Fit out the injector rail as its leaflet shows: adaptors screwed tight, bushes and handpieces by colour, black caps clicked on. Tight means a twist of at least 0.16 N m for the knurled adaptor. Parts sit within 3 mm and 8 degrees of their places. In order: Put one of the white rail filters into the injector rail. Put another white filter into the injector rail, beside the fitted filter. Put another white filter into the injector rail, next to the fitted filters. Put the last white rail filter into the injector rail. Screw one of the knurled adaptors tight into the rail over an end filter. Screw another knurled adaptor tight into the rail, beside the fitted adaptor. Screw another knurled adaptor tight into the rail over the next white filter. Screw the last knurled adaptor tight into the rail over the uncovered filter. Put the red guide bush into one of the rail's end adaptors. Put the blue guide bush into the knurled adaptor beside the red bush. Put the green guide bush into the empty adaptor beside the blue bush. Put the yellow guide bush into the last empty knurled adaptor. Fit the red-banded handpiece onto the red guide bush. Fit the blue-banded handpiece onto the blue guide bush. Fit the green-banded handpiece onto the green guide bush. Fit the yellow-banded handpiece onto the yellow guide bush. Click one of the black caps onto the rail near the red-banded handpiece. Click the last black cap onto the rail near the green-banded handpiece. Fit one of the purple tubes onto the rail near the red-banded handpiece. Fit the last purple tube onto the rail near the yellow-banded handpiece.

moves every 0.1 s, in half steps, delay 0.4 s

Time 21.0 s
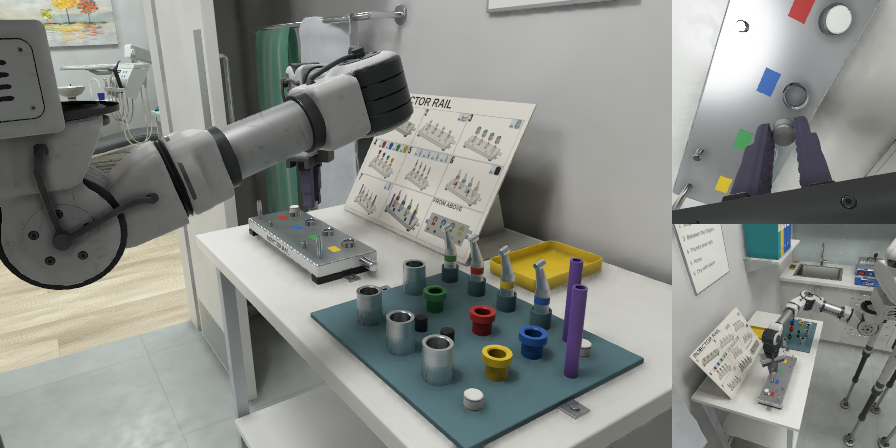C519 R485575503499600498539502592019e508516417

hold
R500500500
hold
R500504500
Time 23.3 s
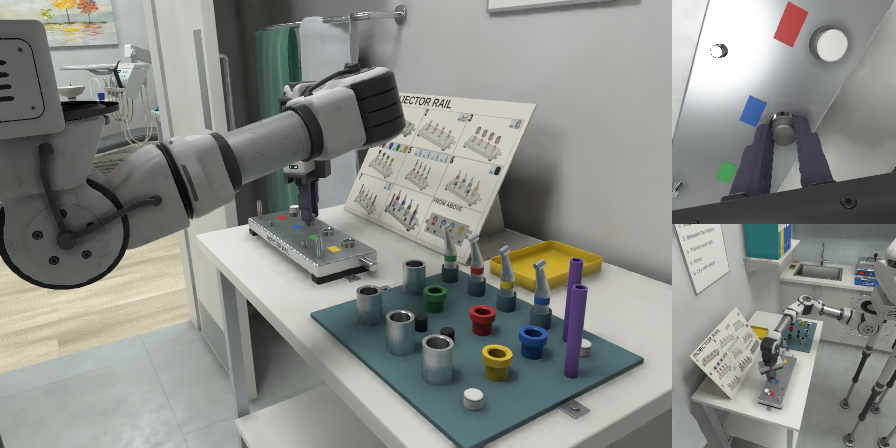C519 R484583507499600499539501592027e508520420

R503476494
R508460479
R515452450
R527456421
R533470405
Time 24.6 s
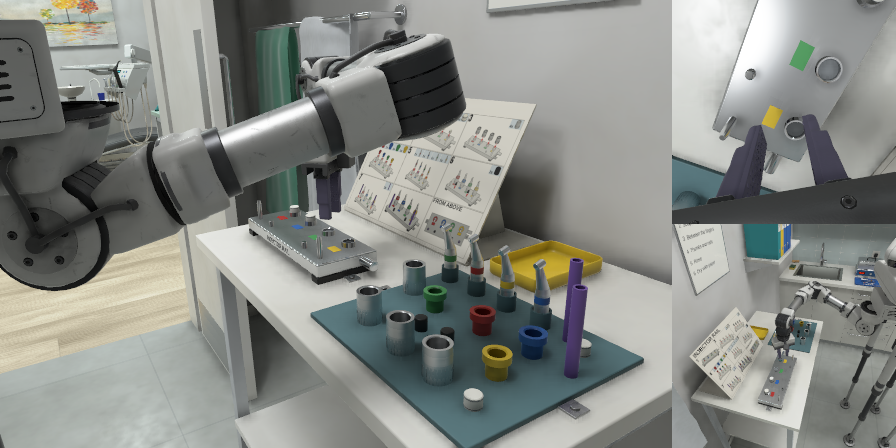C519 R496571472500600500539500592033e518512388

R536502394
R535502396
R535504396
R537502396
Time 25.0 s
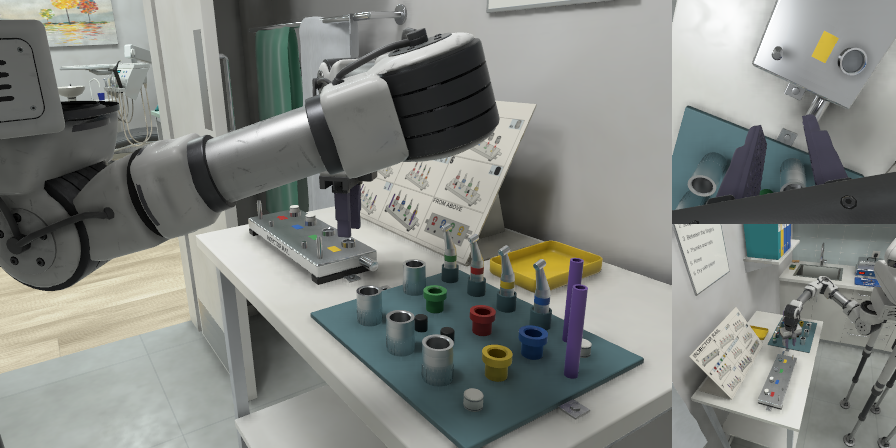C519 R503572450500600500539500592033e519512365

R537502396
R535502396
R535502396
R537502396
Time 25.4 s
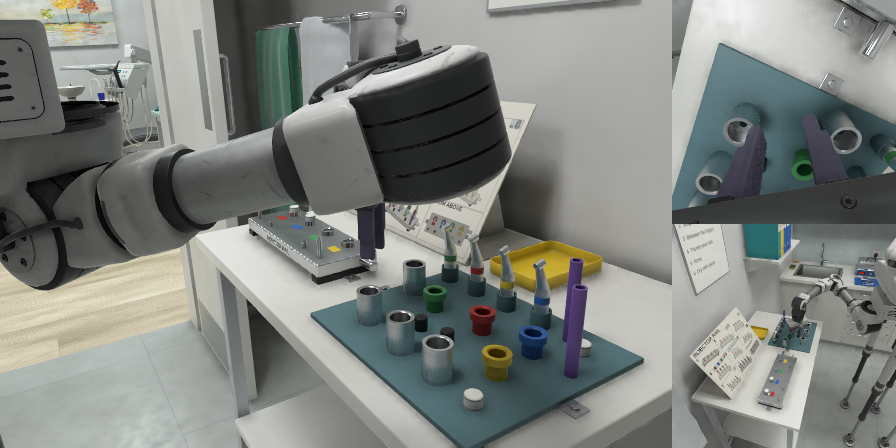C519 R511572428500600500539500592033e514514341

R537504396
R537504396
R535502396
R535504398
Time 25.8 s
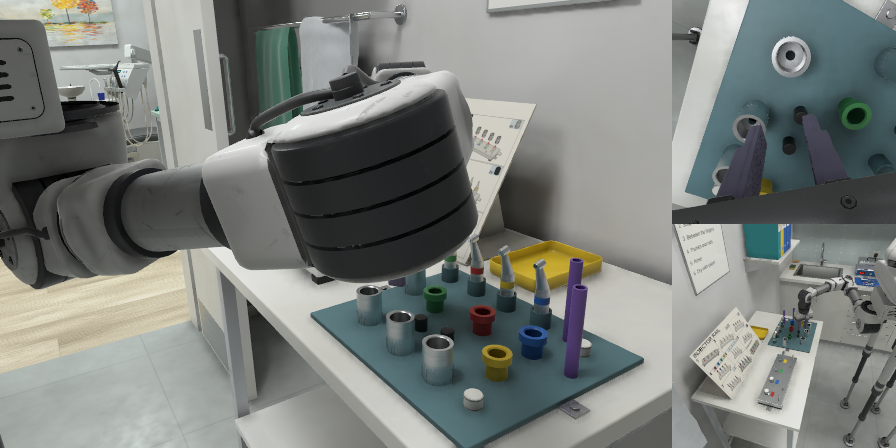C519 R518573405499600500539501592033e503518320

R533510405
R527522423
R517526448
R510524475
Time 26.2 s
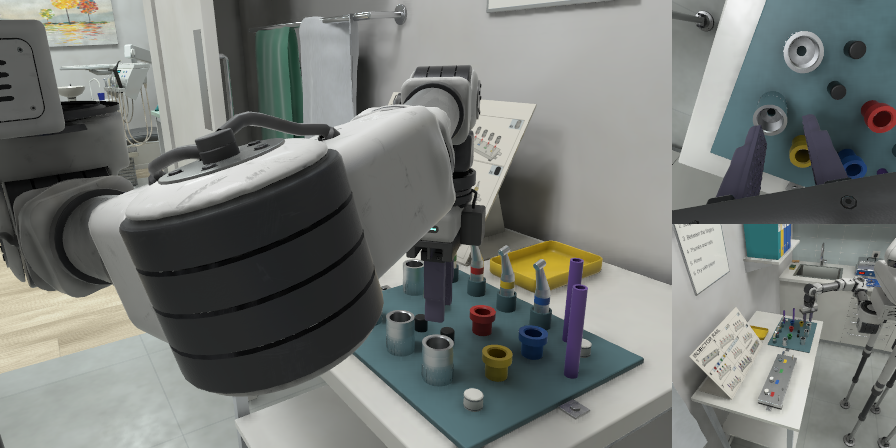C519 R526573383499600500539501592033e489522304

R503516494
hold
hold
hold
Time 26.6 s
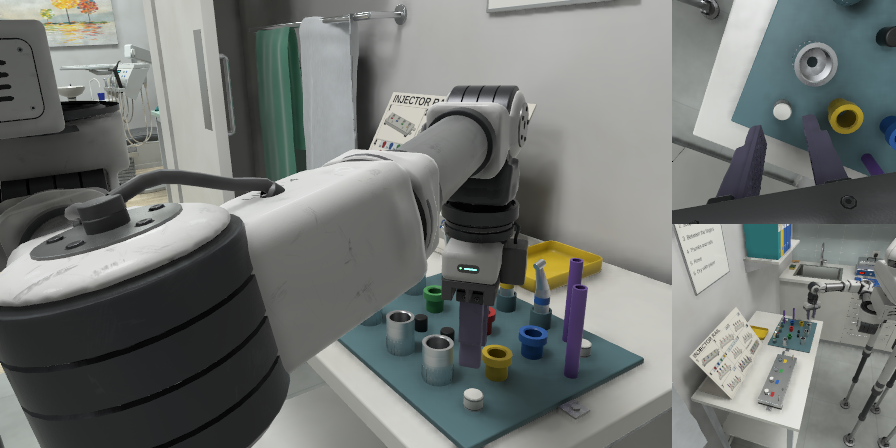C519 R531578369499600500539501592033e480526296

R500514500
R500530500
R498540500
R498542500
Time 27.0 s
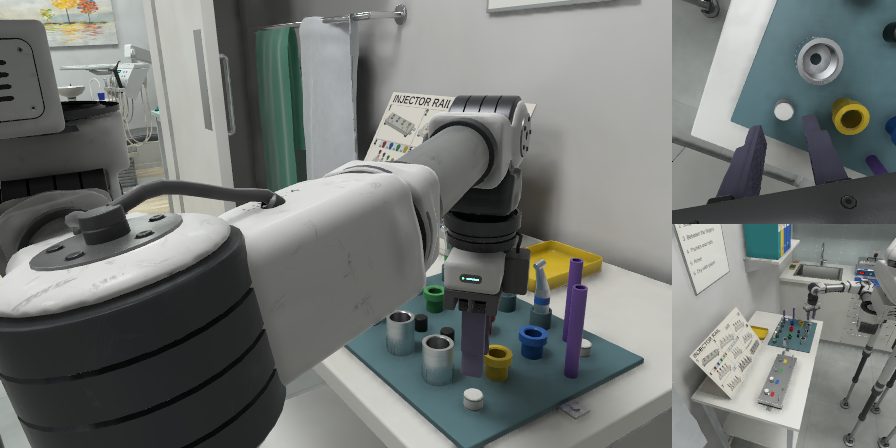C519 R531579369499600499539501592033e479527296

R500538500
R500530500
R500518500
hold
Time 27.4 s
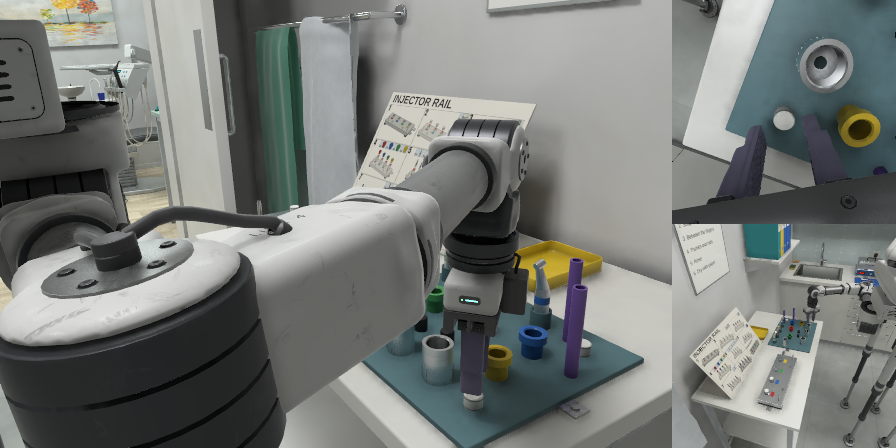C519 R531586369499600499539501592033e480530296

hold
R500500500500500500483
hold
hold
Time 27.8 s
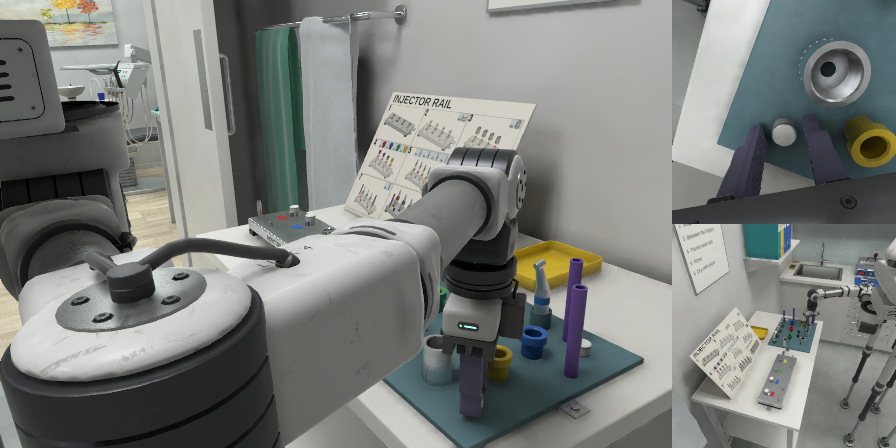C519 R531591369499600499539501592033e480533295

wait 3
R500496500
R500478502500500500495
R499456506
R494432521
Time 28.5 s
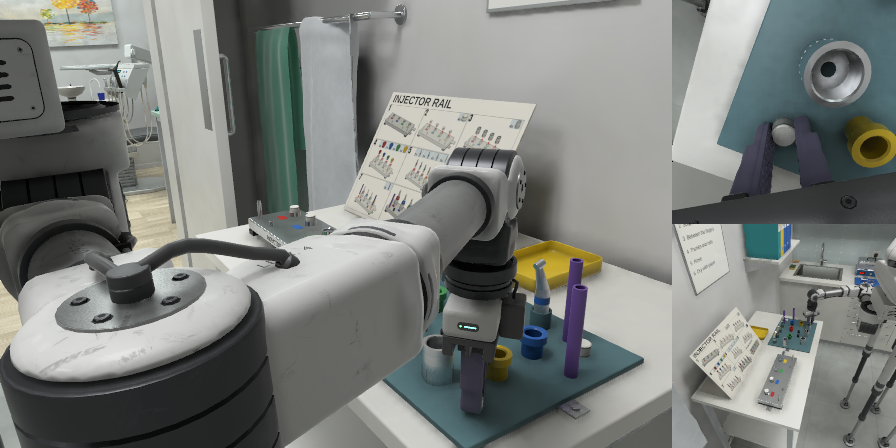C519 R531591369499600499539501592019e480533295

R488420541
R480428566
R474446585
R469466597
